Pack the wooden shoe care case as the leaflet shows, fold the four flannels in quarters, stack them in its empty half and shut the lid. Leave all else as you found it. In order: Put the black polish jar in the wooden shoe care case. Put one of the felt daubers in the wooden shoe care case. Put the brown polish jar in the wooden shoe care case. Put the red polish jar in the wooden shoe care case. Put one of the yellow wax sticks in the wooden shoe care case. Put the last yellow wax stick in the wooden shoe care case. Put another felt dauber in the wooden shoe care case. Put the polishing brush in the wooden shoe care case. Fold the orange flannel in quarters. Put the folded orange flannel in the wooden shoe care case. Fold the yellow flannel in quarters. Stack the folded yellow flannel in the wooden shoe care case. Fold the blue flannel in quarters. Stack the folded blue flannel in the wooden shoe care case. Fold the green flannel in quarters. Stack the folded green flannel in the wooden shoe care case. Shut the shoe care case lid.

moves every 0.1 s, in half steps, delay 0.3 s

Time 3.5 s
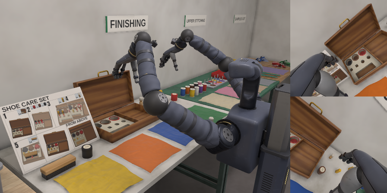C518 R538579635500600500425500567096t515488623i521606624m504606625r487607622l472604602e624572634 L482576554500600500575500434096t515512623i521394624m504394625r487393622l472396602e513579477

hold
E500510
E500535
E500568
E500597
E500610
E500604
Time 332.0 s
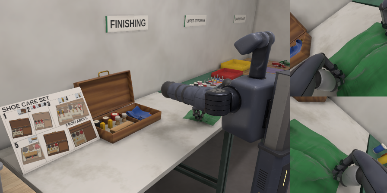C518 R615660674496600493412500548000t515540625i524550625m507551625r491540562l479539556e715614643 L591660632506600507581500441000t515462625i523453625m506452624r490460562l479461557e536598582

Li494518491l500500498
Rr500501498l500501498 Lr500499498l500499498
hold
Lr499499499l500499499
R500510500r500501499l500501499 L499508501r499499499l500499499
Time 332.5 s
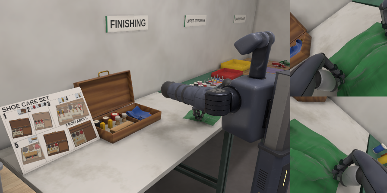C518 R615660674496600493413500548000t516540625i525549625m507550625r490540558l479539553e715614643 L591660632506600507581500441000t515462625i523453625m506452624r491460558l479460553e536598582

hold
Rr500501499l500501499 Lr500499499l500499499
Rr500501499l500501499 Lr500499499
Rr499502499
hold
Lr500499500
hold
R501504499 L499502501
R501496499497500497500 L499494501499500499500
R501482501496500496500 L499482501497500497500
R500470500 L500470500497500497500
R500464497497500497500 L501466499498500496500
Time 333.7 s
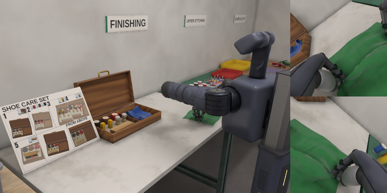C518 R615660674496600493412500548000t516540625i525549625m507550625r490543556l478542550e715614643 L591660632506600507581499441000t515462625i524453625m506452624r490457556l478458551e536598582

R501464499497500497500 L501466499498500496500
R500466500496500496500 L501466499497500497500
R500468500 L501466501497500497500
R501466499497500497500 L503468500498500496500
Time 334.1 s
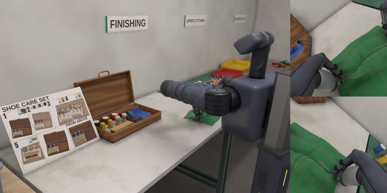C518 R615655673499600491413503548000t516541625i525549625m507550625r490543556l478542550e714612645 L591655632508600505581496441000t515461624i524453625m506451624r490457556l478458551e535596582

R501466499497500494500 L501468499498500496500e494478497
R503466497497500494500 L503466497497500494500
R503466497496500496500 L504466498497500494500
R506468497496500496500e496492504 L506468497497500494500e499472499
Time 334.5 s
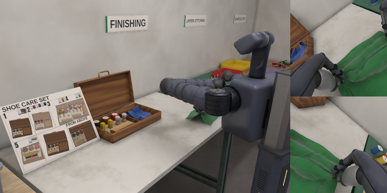C518 R615648673501599488413507548000t516541625i525549625m507550625r490543556l478542550e713610646 L592648632511599504581493441000t515461624i524453625m506451624r490457556l478458551e534593581

R506468497497500494500e492486506 L507468495497500494500e501458496
R507468495495500493500 L507468495495500493500e501466499
R508468494495500493500 L508468494495500493500e501478499
R510468495495500493500 L507470495497500494500e503486500
